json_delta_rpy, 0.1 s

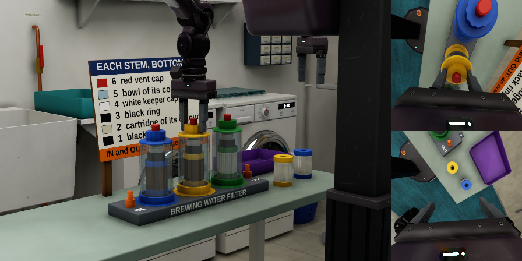R 336 -400 1086, 0 0 -100, 88 -47 0, 110. L 412 -9 981, 0 0 -100, 97 22 0, 46. Base. Camera -693 1011 1218, 72 -67 -16, -68 -73 0

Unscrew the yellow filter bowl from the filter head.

{"left": {"position": {"x": -0.6, "y": -0.9, "z": 0.3}, "rotation": {"roll": -0.1, "pitch": 0.0, "yaw": 11.2}, "grip": 0.33}}
